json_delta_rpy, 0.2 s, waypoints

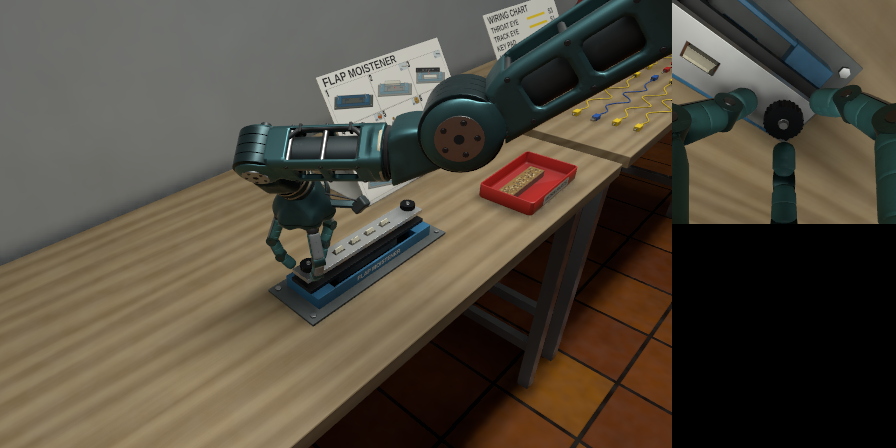R 495 271 75, 0 0 -100, -31 95 0, 46, tips 0 -31 152, 27 15 152, -27 16 152. Base. Camera -81 563 590, 71 -43 -56, -55 -84 -5

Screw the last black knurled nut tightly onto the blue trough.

{"arm": {"position": {"x": -2.7, "y": -0.5, "z": 26.9}, "rotation": {"roll": 0.0, "pitch": 0.0, "yaw": 9.5}, "grip": 0.33, "thumb": {"thumb_x": 0.0, "thumb_y": -3.0, "thumb_z": 0.0}, "index": {"index_x": 3.0, "index_y": 2.0, "index_z": 0.0}, "middle": {"middle_x": -3.0, "middle_y": 1.0, "middle_z": 0.0}}}
